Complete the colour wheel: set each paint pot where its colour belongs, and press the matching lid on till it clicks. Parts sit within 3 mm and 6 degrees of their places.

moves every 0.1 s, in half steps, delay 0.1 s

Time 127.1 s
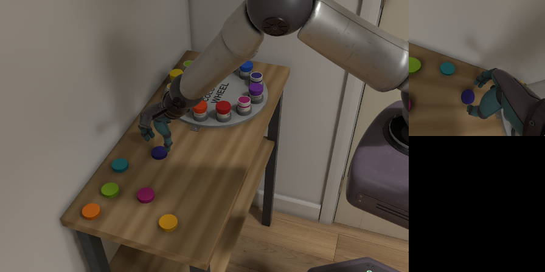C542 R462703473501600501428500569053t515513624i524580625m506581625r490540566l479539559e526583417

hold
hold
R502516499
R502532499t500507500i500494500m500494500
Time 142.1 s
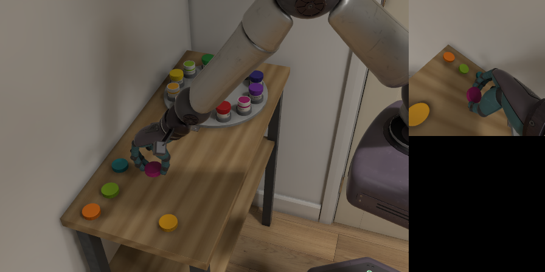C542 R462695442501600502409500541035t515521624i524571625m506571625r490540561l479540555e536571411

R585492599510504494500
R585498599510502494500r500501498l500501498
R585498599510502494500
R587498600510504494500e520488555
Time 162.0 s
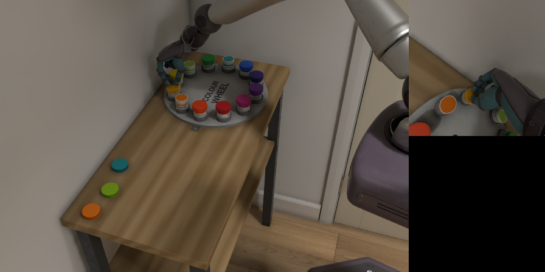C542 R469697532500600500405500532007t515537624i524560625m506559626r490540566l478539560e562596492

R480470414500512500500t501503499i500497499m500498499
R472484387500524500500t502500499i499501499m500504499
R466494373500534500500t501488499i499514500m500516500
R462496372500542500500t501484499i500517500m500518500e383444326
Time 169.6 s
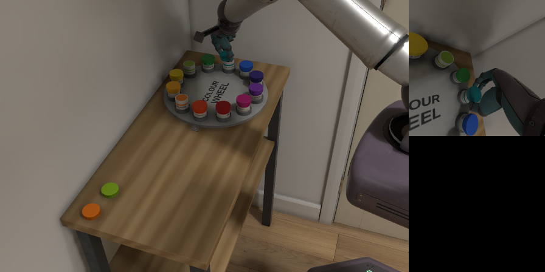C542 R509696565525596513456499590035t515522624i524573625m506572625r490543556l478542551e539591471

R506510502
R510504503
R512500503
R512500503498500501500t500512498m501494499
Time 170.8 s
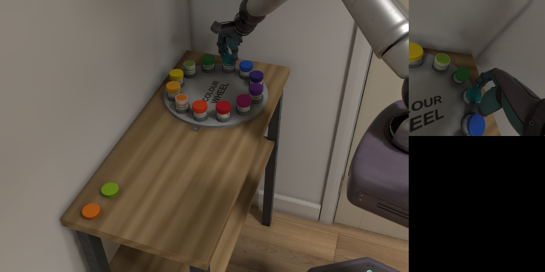C542 R511700566500600500456500590035t514522624i524572625m507572625r490543556l478542551e559588486

hold
Rt501509498i499496499m500496499
Rt500503500i500498500m501499500r500499500
Rt500499500i500501500m501501500
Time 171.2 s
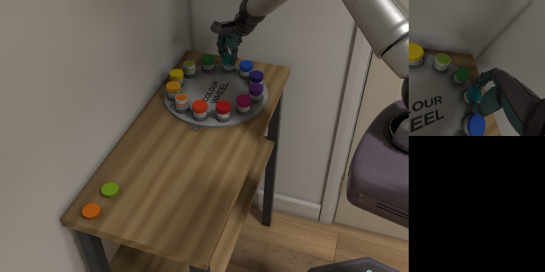C542 R511700566500600500456500590036t514521624i523572625m506572625r490543556l478542551e559589486

Rt500497500i500503500m500503500
Rt500496500i500504500m500504500
R501498498t500497500
Ri500501500r500499502l500499502
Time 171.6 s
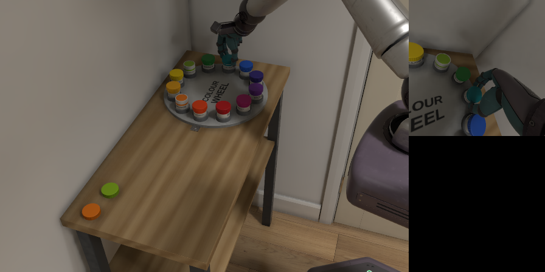C542 R511700566500600500456500590043t514518624i524576625m507576625r490542556l478542551e559589486

Rr500499504l500499503
Rt501500500l501498506
Rm499500500r500499506l501499504
R502494499l500500503
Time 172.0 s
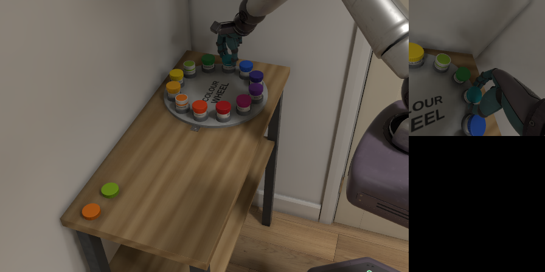C542 R511700566500600500456500590044t514517624i524576625m507577625r490541559l478541554e559589486

R502480499r500499504l500500502
R502466499r500500502
R500464500r500500502
R500476500t500506500i500494500m500494500l501499502
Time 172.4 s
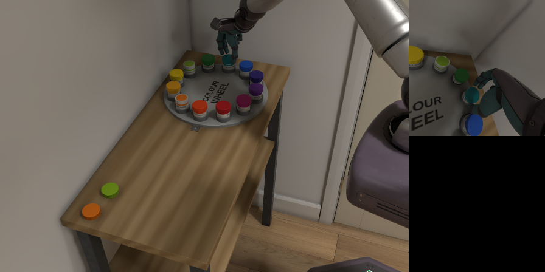C542 R511696566500600500456500590044t515517624i524576625m506577625r490540565l478540558e560587486

R501490498t500512500i500488500m500488500
Rt500512500i500488500m500488500
R501500498t500511500i500488500m500488500
Rt500504499i500497499m500498499
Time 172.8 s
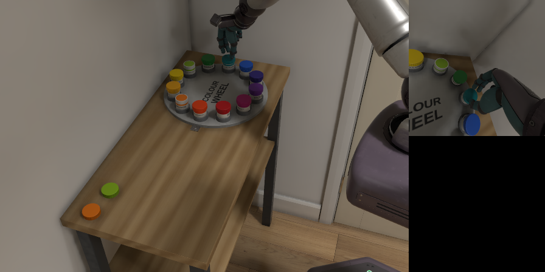C542 R511694566500600500456500590022t515528625i524565625m506565625r490540566l479539559e561585485

R501502498t502519494i498490497m500491496r500500498l500500498
Rt500504500i500497500m500497500r500500501l500500501
R501502498t500500501r500500501l500500501
R502502499t500498501i500501501m500500501r500500501l500500501
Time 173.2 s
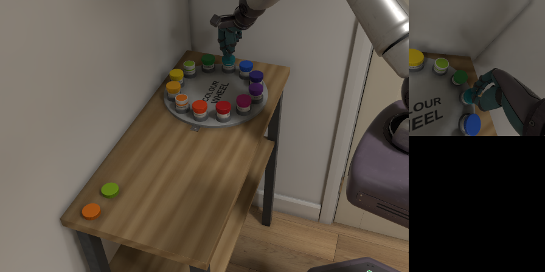C542 R511695566500600500456500590003t516539623i523557624m506558624r490540566l479539559e560585485

R502502499t502521491i498489496m499489495r500500498l500501498
R502502499t500506498i499496499m500497499r500500499l500500499
R501504498t501513495i499493497m500494497r500500497l501500498
R501506498t499490504i501504502m501506503r500500501l501500501
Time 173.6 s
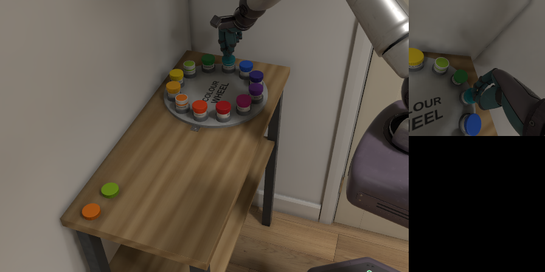C542 R511696566500600500456500590000t516545621i523555624m506553623r490540565l478539559e560586485

R501510498i501504501
R501516498
R502524499l500500501
R503534497t500496501i501502501
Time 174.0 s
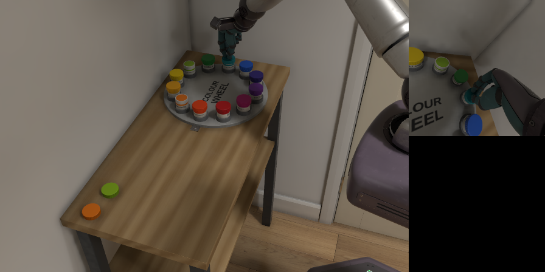C542 R511697566500600500456500590003t515539624i523557625m506557625r490540566l479539559e560587485

R503534497t500496501i501503501
Rt500495501m500502501
Ri500503501
Rt501495501
Rt501495502
R503530495t501493502i501506501m500505501
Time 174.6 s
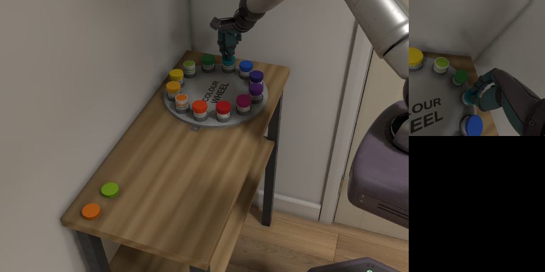C542 R510697566499600501456499590005t514537623i523557625m506557625r490540566l479539560e560588486

R506508493t501492502
R503486490t501491502i501507501m500505501
R494472478t501490503i501506502
R478464459i500502501
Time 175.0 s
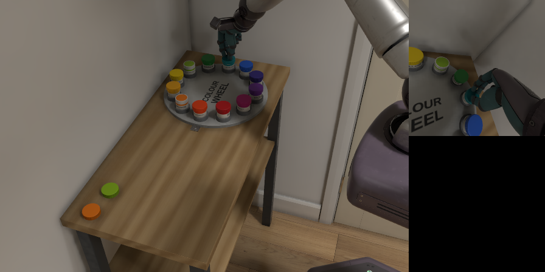C542 R511697566500600500456500590012t515534624i524561625m506561625r490540566l479539560e560587486

R459470429502498501500t500502500i500498500m500498500
R443484404502494501500t500499499i499502499m500504500
R434494389500490500500t500487498i500515499m500516499
R433496387500488500500t500483499i500518500m500519500
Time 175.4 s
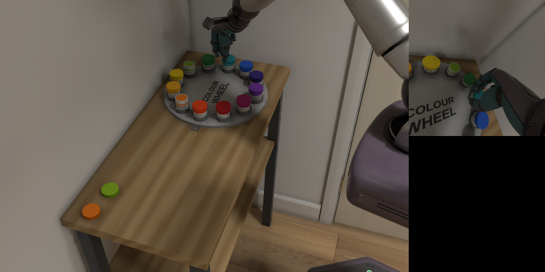C542 R504692555500600500455500589018t515530625i524563626m506562626r490540566l479539560e554580477

R433498387500486500500
R433498387500486500500
R433500387500484500500
R433500387500484500500
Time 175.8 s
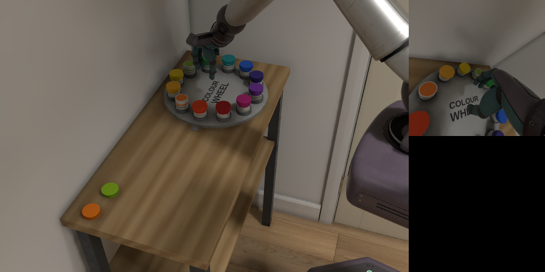C542 R492692535500600500448500585052t515514625i524580626m506581626r490540566l479539560e545576463

R435500387500484500500
R434500389498486499500
R433498389498486499500
R433498389500486500500
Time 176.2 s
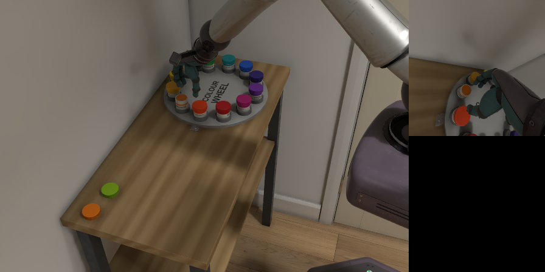C542 R481692517500600500440499580053t515513624i524580626m506581626r490540566l479539560e538575449

R435498387500484500500
R435500387500484500500
R434500389500486500500
R433500389500486500500
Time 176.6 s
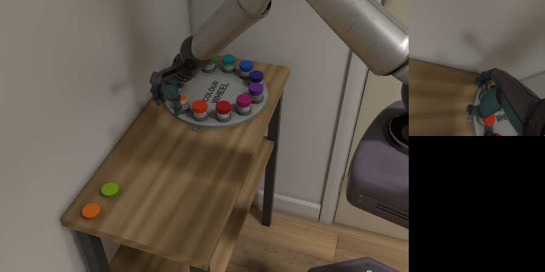C542 R467692494500600500432500573053t515513624i524580626m506581626r490540566l479539560e533575435

R433498389500486500500
R433498389500484500500e484514442
R434498389500484500500
R435500387500484500500
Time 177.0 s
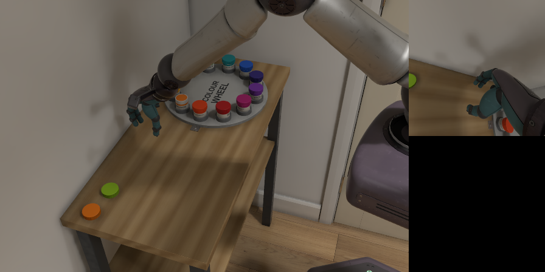C542 R454692473500600500426500567053t515513624i524580626m506581626r490540566l479539560e529578422

R434502389499486502500
R436512390499486502500
R440530399499488502500
R447550411500490500500
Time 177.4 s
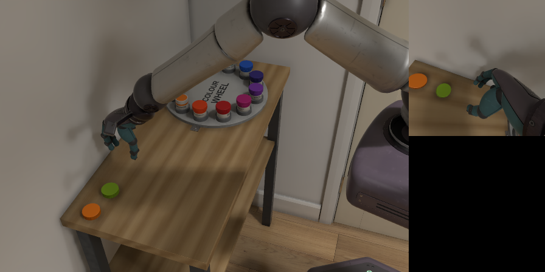C542 R442693453500600500420500560053t515513624i524580626m506581626r490540566l479539560e527582412

R466558441
R484552469
R496532491
hold
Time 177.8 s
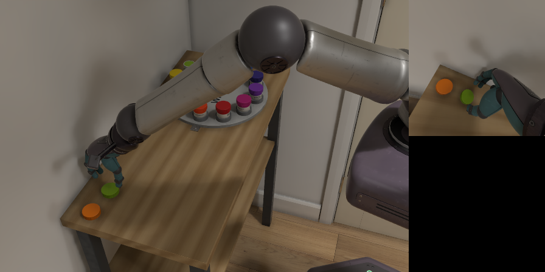C542 R434702441501600501417500556053t515513624i524580626m506581626r490540566l479539560e522592405

R502502501
hold
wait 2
R504498501
R503498503
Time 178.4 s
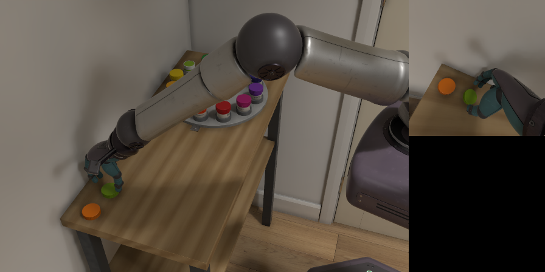C542 R434704440500600500417500556053t515513624i524580626m506581626r490540566l479539560e521594405

R503496503
hold
hold
hold
R504516501
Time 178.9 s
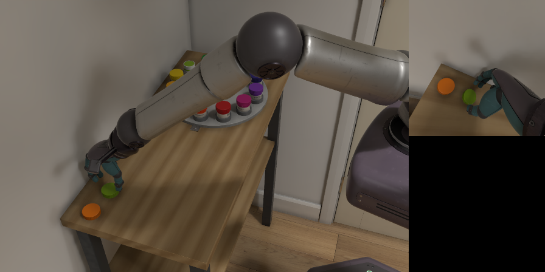C542 R434704440500600500417500556053t515513624i524580626m506581626r490540566l479539560e521594405

R504532501t500507500i500493500m500494500
R504538499i500489500m500489500
R502528499i500494500m500494500
R502516501t500504500i500495500m500494500
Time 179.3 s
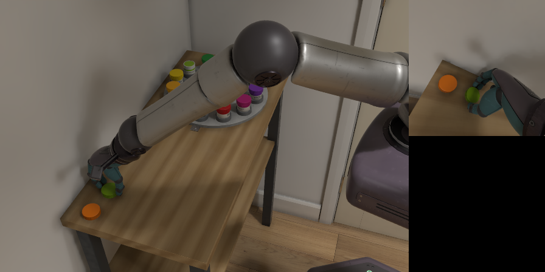C542 R434709441500600500417500556042t515518625i524575626m506576626r490540566l479539560e520597404

R502506501t500502499i499497499m500498499
Rt500508499i499493499m500495499r500500498l500500498
Rt501515497i499491498m500493498r500500497
Rt501518497i499490498m500493498l501500497
R504498501t502519496i499490498m500492498r500500497
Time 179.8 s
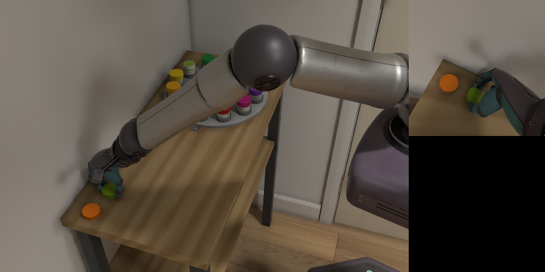C542 R434710440500600500417500556036t515519624i524571626m506571625r490540565l479539559e520599404

R505474503r500500497l501501497
R506446510r500500497
R513416528r500500497l500500498
R523408552502502499500r500500497l500500498
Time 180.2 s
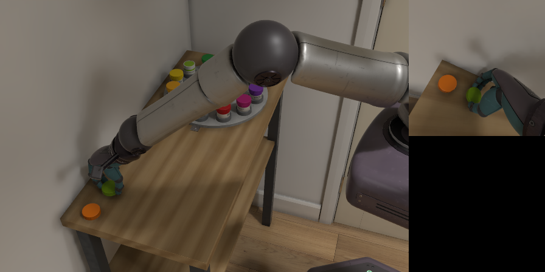C542 R434707441500600500417500556035t515520624i524570626m506570625r490540561l479540555e521595405

R532424581503502497500
R540448600505504495500i499489497r500501498l500501498
R542472613506504493500
R546486616506504493500
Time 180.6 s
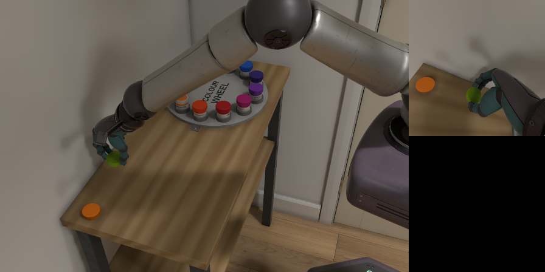C542 R439693454502600502418500557035t515520624i524570626m506570625r490540558l479540553e525584413

R547494618505506495500i498490498r499501499l500501499
R547496618505506495500
R545498618507506496500
R545498618507504496500r500502499
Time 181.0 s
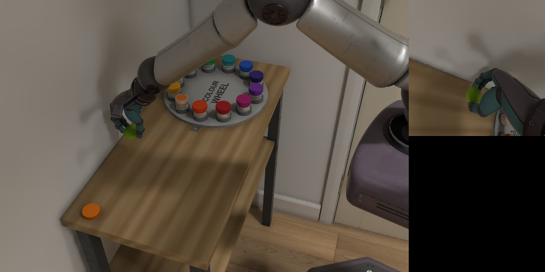C542 R447692475505600506420501560035t515520624i524570626m506570625r490541557l478542552e527582425

R547498618507504496500
R547498618505504495500
R547498618505506495500
R547500618505506495500
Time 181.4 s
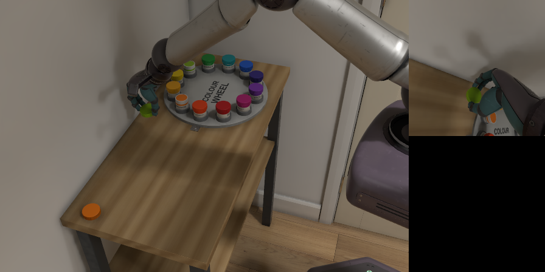C542 R454691494508599509421500562035t515520624i524570626m506570625r490543556l478542551e528582437

R546500616507506496500
R547498618507504496500
R545498618507504496500
R547498618507504496500
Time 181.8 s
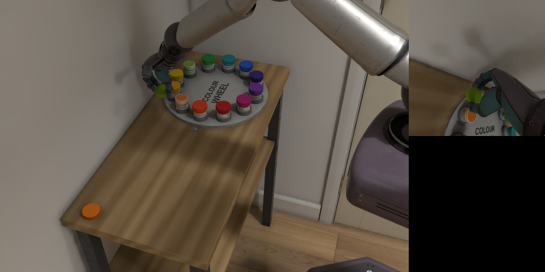C542 R463692518512598513424501565035t515520624i524570626m506570625r490543556l478542551e531584450

R547498618507506496500
R548498616505506495500
R546502616505506495500
R544504613507504496500
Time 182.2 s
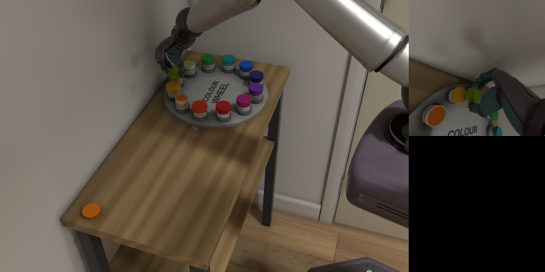C542 R470692537515597517426500567035t515520624i524570626m506570625r490543556l478542551e535588463

R537512593507504498500
R528520565505504497500
R515518535502502499500
R507512514
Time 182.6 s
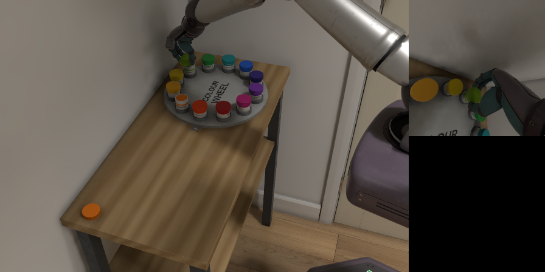C542 R478694558519596519428500569035t515520624i524570626m506570625r490543556l478542551e538596473

hold
hold
hold
hold
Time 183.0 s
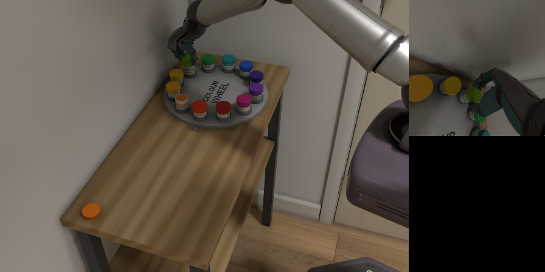C542 R479696560519596520428500569035t515520624i524570626m506570625r490543556l478542551e538598474

hold
R501498496
hold
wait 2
R499506502
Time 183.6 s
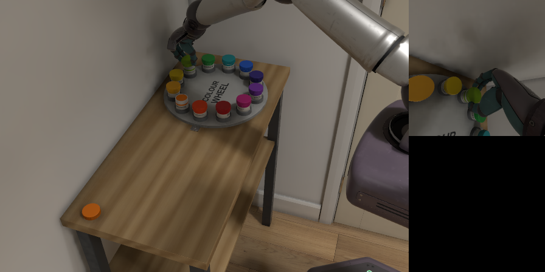C542 R478696559519596520428500569035t515520624i524570626m506570625r490543556l478542551e538597474

R499512504
R502512507
R506506508
R509502506
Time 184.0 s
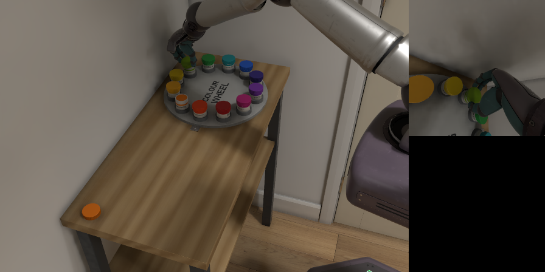C542 R478697560519596520428500569035t515520624i524570626m506570625r490543556l478542551e538599475

R509500506498500501500
R509504506489500511500
R509506506478500521500
R509508505472500528500
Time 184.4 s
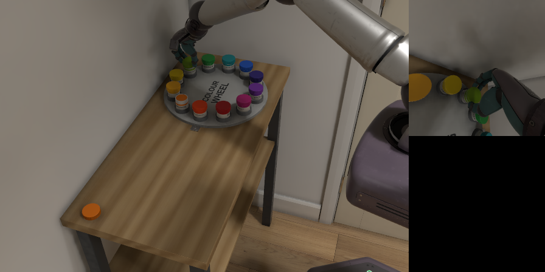C542 R479698561517597518428500569035t515520624i524570626m506570625r490543556l478542551e540600477

R505510503471500530500
R504506501480500521500
R502504501
hold
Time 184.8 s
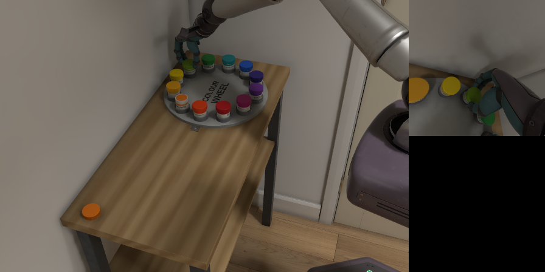C542 R480700562501600501428500570035t515520624i524570626m506570625r490543556l478542551e553601489

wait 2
Rt502513498i499492499m500494498
Rt501505499i500497499m500498499
R501502496t500499500i500501500m500501500
Rt500497500i500503500m500503500
Rt500496500i500505500m500505500
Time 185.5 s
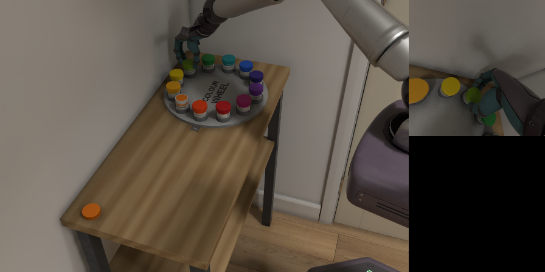C542 R479700562500600500428500569036t515519624i524570626m506570625r490543556l478542551e554602490

hold
Rt500499500i500505500m500504500r500499502l500499501
Rt500501500i500503500l501498503
Ri499501500r500498506l501497504
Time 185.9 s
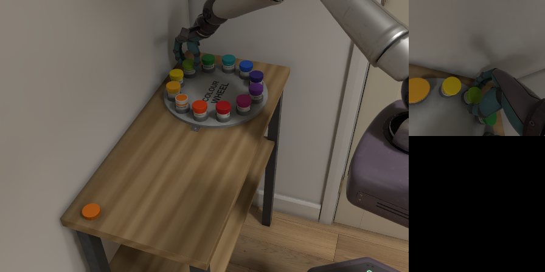C542 R479700561500600500428500569045t515515624i524576626m506576625r490543556l478542551e554602490

Rr500499504l501499505
R502494499
R502478499r500500502l500500503
R502464499r500500502
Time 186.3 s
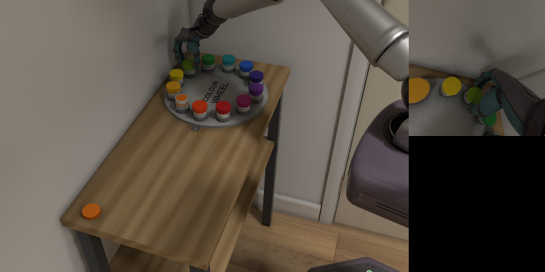C542 R479700561500600500428500569045t515516624i523577626m506577625r490541562l479539557e554602490

R502464499r500500502l500500502
R502476499t500506500i500494500m500494500r500499503
Rt500512500i500487500m500488500
R501498496t500512500i500487500m500488500
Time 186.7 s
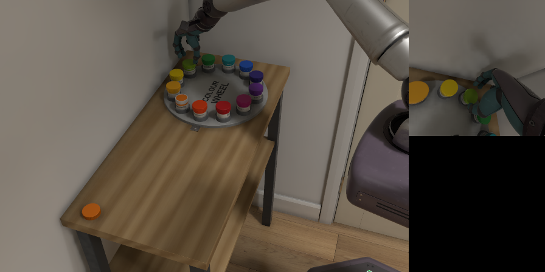C542 R479695561500600500428500569043t515518624i523576626m506576625r490541564l478539559e554598489

R503500497t500511500i500487500m500487500
R503500497t500509500i500493500m500494500
R503500497t500503500i500495499m500495499
R503502497t500503500
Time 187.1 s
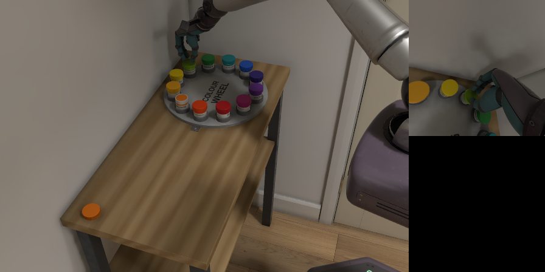C542 R480695561500600500428500569013t515532624i524560626m506561626r490540566l479539559e554598489

Rt500506498i499495498m500495498r500501499
R501502498t500502500i500501500m500499500r500501500
R500502500t501510497i499496499m500496499r500500499l500500499
R500502500t500498501i501503501m500502501r500500501l501500500
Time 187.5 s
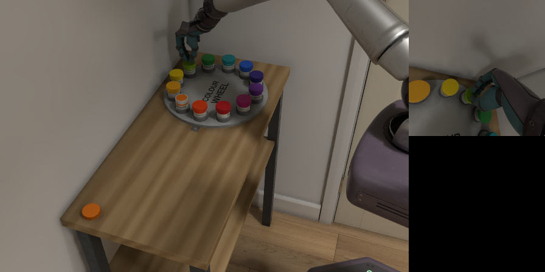C542 R480695561500600500428500569004t516537623i523556624m506557624r490540565l479539559e554598489

R502504499t499498501i501502501
R502506499l500500501
R502512499
R502516499t500499500
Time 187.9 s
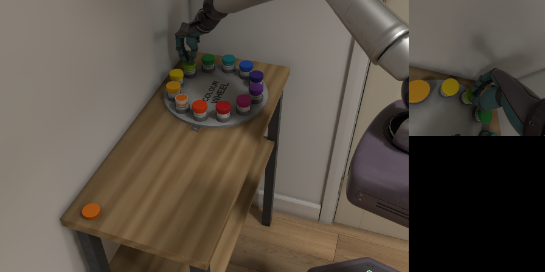C542 R480696561500600500428500569007t515536624i524558625m506558625r490540566l479539559e554599489

R503526497
R503534497
R503536497
Ri500501500
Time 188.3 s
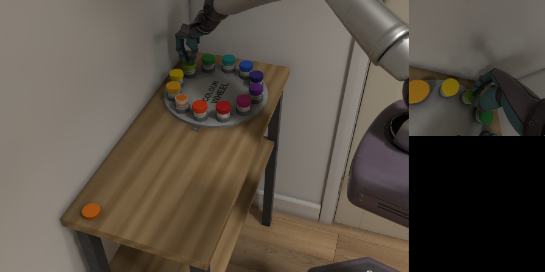C542 R479697561499600501428499570008t515535624i524558625m506558625r490540566l478539560e554600489

hold
hold
R503510497t500499500i500503500m500501500
R502486492m500502500
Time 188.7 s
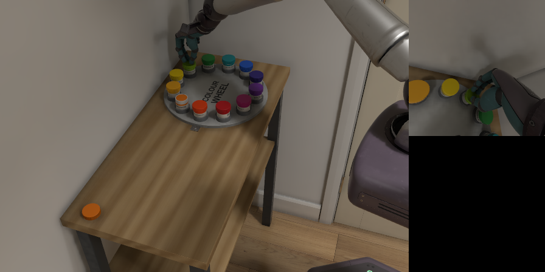C542 R480697561500600501428500570009t515535624i524558625m506559625r490540566l478539560e554601489

R498472477t500498501i500503501
R490462454
R478468420i500499500
R469482392500498500500t500494500i500505500m500506500
